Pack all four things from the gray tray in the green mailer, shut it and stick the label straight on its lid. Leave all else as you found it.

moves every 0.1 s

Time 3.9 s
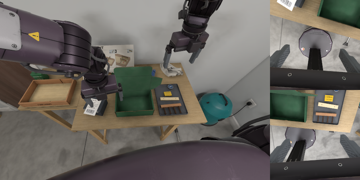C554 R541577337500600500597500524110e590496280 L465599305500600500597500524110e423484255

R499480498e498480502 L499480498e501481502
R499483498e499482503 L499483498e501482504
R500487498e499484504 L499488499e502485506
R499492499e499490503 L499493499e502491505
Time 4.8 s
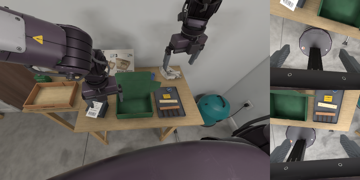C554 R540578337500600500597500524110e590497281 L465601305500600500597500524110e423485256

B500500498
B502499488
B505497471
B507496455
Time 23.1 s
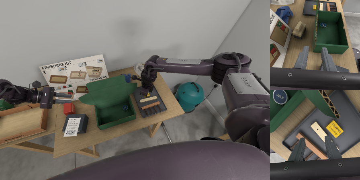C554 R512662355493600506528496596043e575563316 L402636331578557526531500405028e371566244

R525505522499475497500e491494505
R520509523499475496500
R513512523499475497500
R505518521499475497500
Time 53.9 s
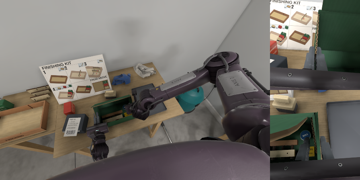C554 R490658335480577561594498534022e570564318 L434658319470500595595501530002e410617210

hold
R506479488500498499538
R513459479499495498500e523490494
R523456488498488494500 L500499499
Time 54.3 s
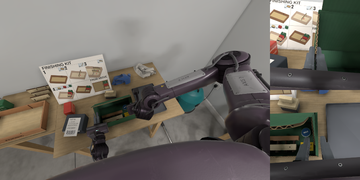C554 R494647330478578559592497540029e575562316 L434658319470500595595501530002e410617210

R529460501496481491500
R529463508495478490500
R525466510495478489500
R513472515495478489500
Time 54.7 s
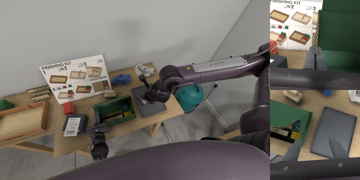C554 R505631334473585545573487568060e593548307 L434658319470500595595501530002e410617211

R499478521494478489500
R483484527494477489500e477482515 L499500499
R472489530495477489500e462483523
R466492526495478489500e452486525
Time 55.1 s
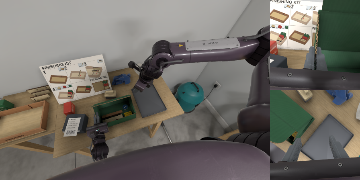C554 R497625346476593528542485589060e586540312 L434658319470500595595502530002e410617210

R464494518495478489500e449487522
R461496505495478490500
R458498491495478490500
R456501479495478490500
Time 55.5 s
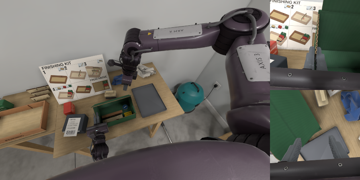C554 R479624347484598512507489599060e562535320 L434658319470500595595502530002e410617210

R455503471495478490500
R456503468495478489500e433495498
R459503469495479490500e434495492
R471506472497484493500
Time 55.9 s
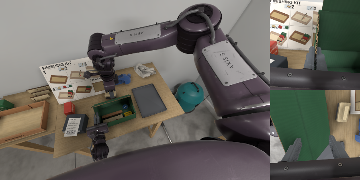C554 R461626334497600501474498597060e535533320 L434658319470500595595501530002e411617210

R485510476498491496500
R498515481499496498500
R504519485
R505522488
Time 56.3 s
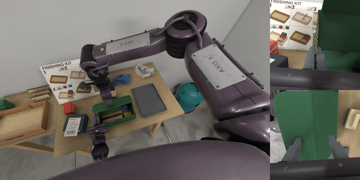C554 R459633327500600500468501595060e527536319 L434658319470499595595501530002e411618211

R504525492
R502526498
R500525502
R500521505
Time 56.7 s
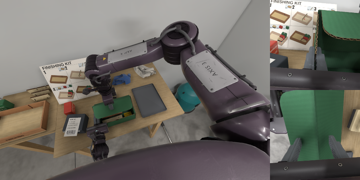C554 R459642326501600499468501595060e526542319 L434658319470499595595501530002e411618211

R500515504
R501508502
R502503500 L502498500500500500520
hold
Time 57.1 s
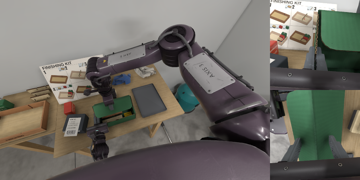C554 R459645327501600499468501595061e525544319 L434658319470500595595501530002e412618211

hold
hold
hold
hold
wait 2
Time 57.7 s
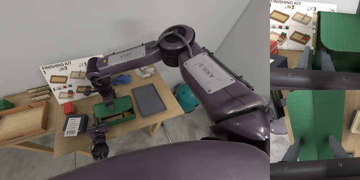C554 R459645327500600499468501595061e525545319 L434658319470500595595501530022e411618211

L503496481498499498478e502498479
L502491465496499497500e501492458
L485482470492505499500e476475453
L465472484488512502500e447455460
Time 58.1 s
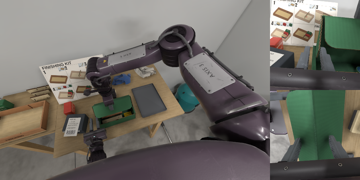C554 R458645327500600499468501595061e525544319 L432654309472508596596501528017e407612196

L457468492486515504500e432440477
R501502502501501500497 L461470494486515503500e434431491
R501502501501501501500 L469475500485515503500e441427506
R503502498502500502508 L479482506484517503500
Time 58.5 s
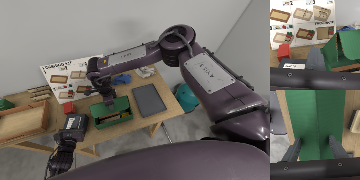C554 R459645327500600500469500595061e526545320 L416642307494528596600509504000e380583191

R504503495504500502500 L494493517484517503500
R505504493505500502500 L507504528483517504500
R506504491505500502500 L515512533483517504500
R505504491506500502490e501497500 L520516534483517504500
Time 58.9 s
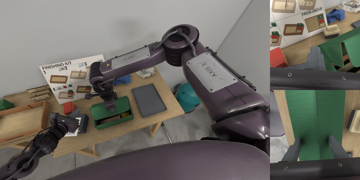C554 R460647324497600507469493595061e529545320 L417643318515551584596511475000e371571201

R504505492507500502500e497497499 L523518536483517504500
R503505492507500502509e499503500 L524519538483518503500
R503506493506500502490e499504500 L525520539482519503500
R502505495504500502497 L526519539481519504500
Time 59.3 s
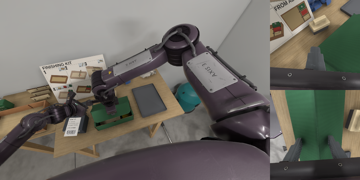C554 R461649321494598517469482593060e529544320 L426651335532572562586506449000e378592222

R502502497503500501500 L526517537482518504500
R502501498502500501500 L525517534482518504500
L523516527485515503500e532489575
L522515519491509502500e527489551
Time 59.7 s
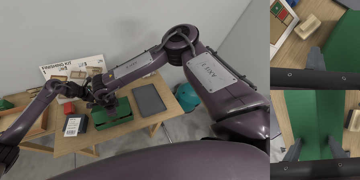C554 R461650320493598519469479593058e529544319 L437660350541586532569494428000e391594255

L520517510496504502500
L521519503
R501500500 L521519501
R501500500500500500503 L521519500
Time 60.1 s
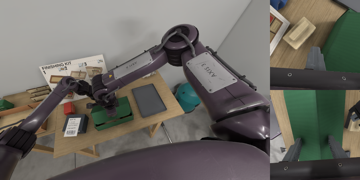C554 R461650320493598520469479593058e529545319 L446668353540587527566492426000e399595263

L517515500
L509508499
L502501499500500500500
R501500501500500500503
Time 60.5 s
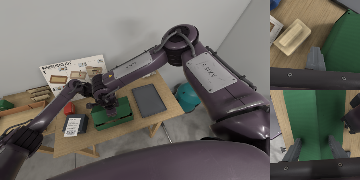C554 R461650319493598519469479593059e528545319 L450673353540587527567493426000e402596264

hold
L501499500
hold
hold
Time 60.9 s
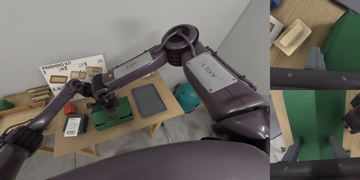C554 R461650320493598519469480593061e529545319 L450672354540587527567492426000e402596264

hold
R496508502504500501500 L498499493
R492515503506500502500 L497499487
R493515503506500502500 L498499490
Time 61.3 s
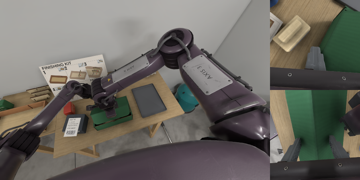C554 R459654320492597524469475592062e526547319 L449672351540587528567493426000e400597262

R497512504506500502500
R500512502509500503500
R503512499512500504500
R503510497511500504500
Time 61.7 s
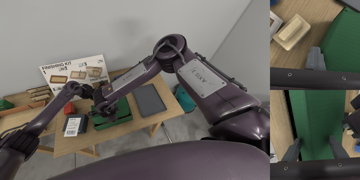C554 R459659320489593534470464588062e524550318 L449672351540587528567493426000e400597261

R502507497509500503500
R502506497508501503500
R502506497506500502497
R502507497497500500500
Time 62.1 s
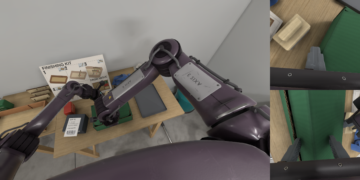C554 R460662319485589544472454584063e521554317 L449672351540587528567493426000e400597261

R503508496489500497507 L501498498500500500530
R503507496486500495500e505500502 L493491499
R502506496486500495500e504500502 L482482501
R502505497486500496510e504503501 L469473499501500500500
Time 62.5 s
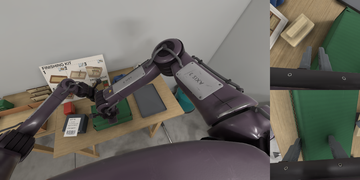C554 R460665317491596526470472591066e523554318 L443667351540587528567493426022e397595261

R502506496485500496500 L461471493503501502500
R502506497484500495490 L457478482509503507500
R502507497484500494500 L456488470515505511500
R501507498488500496500 L456493462517506512500
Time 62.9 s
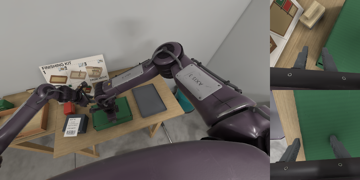C554 R460667316498600505469495595060e524556317 L423659341532586540562513423030e383591245

R501507497493500498500 L458495459518507512500
R502507498 L462496458518507513500
R502507498 L467497459518506513500
R502504498499500500500 L475499459519506513500
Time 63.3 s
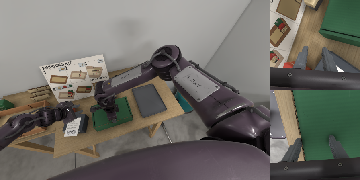C554 R460669317500600501469499595060e523558317 L407658324521577560549545425030e371579218

R502501500499500500460 L483501459520507514500
R501483505499500500460 L490502459520507514500
R500464514500500500460 L494502459520506514500
R496463533e500477501 L495502457521506514500
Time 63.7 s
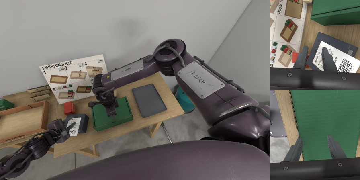C554 R460662320500600500469500595055e525554318 L403658308514562577531571437030e368563205

R493474547500500500460e489484497 L495502456521506514500
R492482546500500500460e485492495 L494503456520506515500
R494486536e486496495 L495505457520506515500
R498492520500500500500 L496509462519506513500
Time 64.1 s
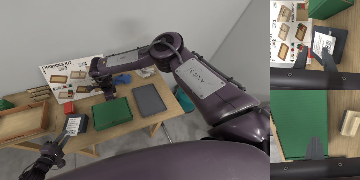C554 R457652340500600500469500595000e520548317 L400659287512536592505593463030e369565200

R501497506 L498515470516505511500
L501525485510503507500
L502530500
L501520505
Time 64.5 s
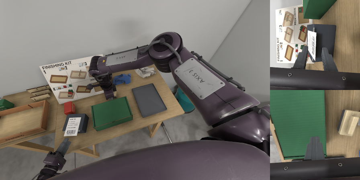C554 R457652341500600500469500595000e520548317 L399669282513526596496597475030e376580197

Le502507505
hold
hold
hold
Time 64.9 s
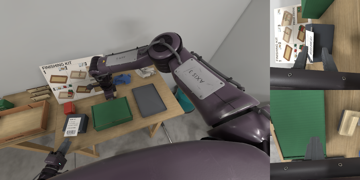C554 R457652341500600500469500595000e519548317 L399671282513526596496597474030e376581197

hold
R503499499
L501500500
hold
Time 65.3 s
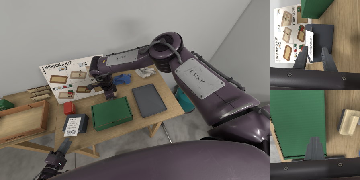C554 R457652341500600500469500595000e520548317 L399671283513526596496597474030e376581197

hold
hold
L501499504
L501499511
L500499517
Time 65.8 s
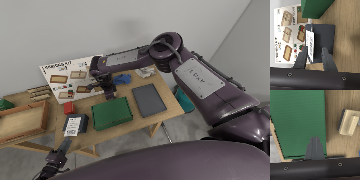C554 R457652341500600500469500595000e520548317 L399671285513526596496597474030e376582198

L500499519500500500482
L500499515
L501499509
hold
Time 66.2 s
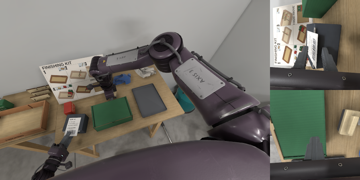C554 R457652340500600500469500595000e520548317 L399671291513526596497597474030e376583199

R502499499
hold
L501499499500500500488
hold
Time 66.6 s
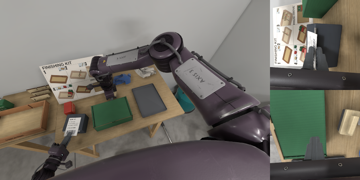C554 R457652341500600500469500595000e520548317 L399670292513526596497597475003e376583200

hold
hold
hold
hold
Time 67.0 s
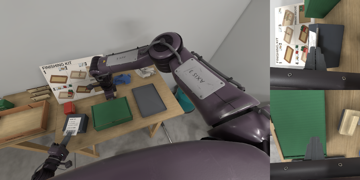C554 R457652341500600500469500595000e519548317 L398670292513524596497597476000e376584200

L501496497
L501485496
L503466495
L508453497
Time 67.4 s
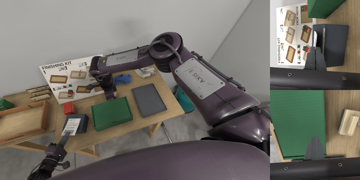C554 R457652340500600500469500595000e520548317 L399665291513526596497597474000e373576199

L522462506500498500500
L536478516500495500500
L547491522500493500500
L552497525501493500500
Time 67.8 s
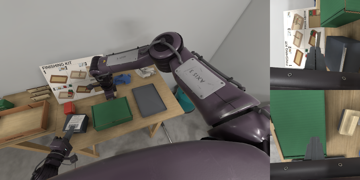C554 R457652341500600500469500595000e520548317 L413652297506527596499596473000e373576200

L554500526501493500500
L554500525500493500500
L554500524500493500500e539552511
L554500524500493500500
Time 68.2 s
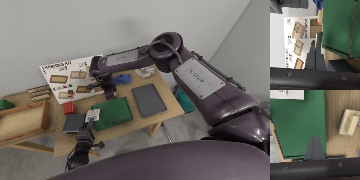C554 R457652341500600500469500595000e520548317 L436652308495526596502597474000e388599201

L555500525500494500500
L551500524500494500500
L536500516500496500500
L519499507500498500500
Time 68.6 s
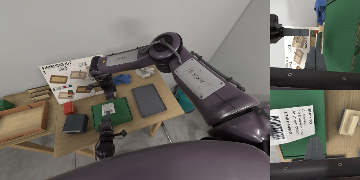C554 R457652340500600500469500595000e519548316 L456652318487526596504597474000e408616208

L507499501
hold
L500500499500500500500
hold
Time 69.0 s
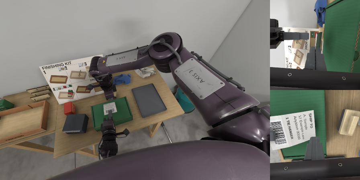C554 R457652340500600500469500595000e519548317 L458652319486526596504597474000e411617208

L501501500
L501510500500499500500
R500503498 L501520499500498500500
R495521495 L501524499
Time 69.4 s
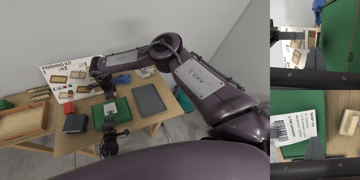C554 R457653340500600500469500595000e519549316 L458657319485526595504597474000e413618209

R491539492 L500522499
R491537492 L500515500
R494525495e489525490 L500509499
R497514497e495517493 L501504499
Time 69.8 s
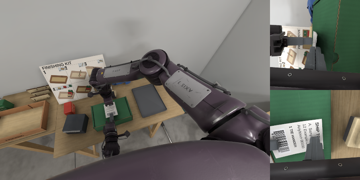C554 R453668338500600500469500595000e513561312 L458664319485526595504597474000e416619209

R500509497
hold
R501505498 L503499499500500500516
hold
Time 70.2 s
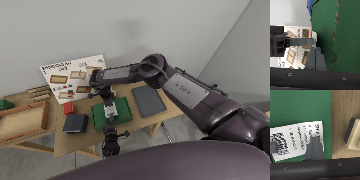C554 R452669338500600500469500595000e512562312 L457665320484526595505597475000e415619210

L502500499
hold
hold
hold
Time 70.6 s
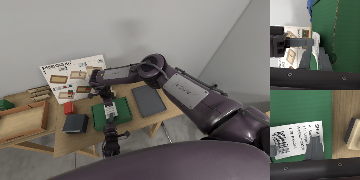C554 R452669338500600500469500595000e511562312 L458665320484526595505597475016e416619210

hold
hold
hold
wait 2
L500499501
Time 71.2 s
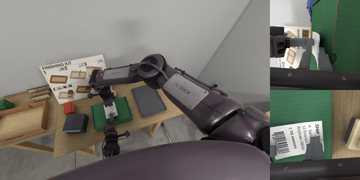C554 R452669338500600500469500595000e511562312 L457665320485526595504597474016e415619210

hold
hold
hold
R501503498 L503499494
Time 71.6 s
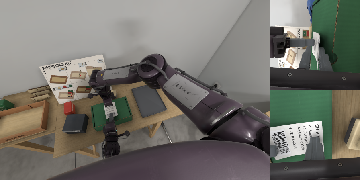C554 R452669338500600500469500595000e511562312 L457665320485526595504597475016e415619210

L504497487500500500540e497499496
L502490475500500500540
R501501498 L496483467500500500540
R501496497 L484481468500500501540
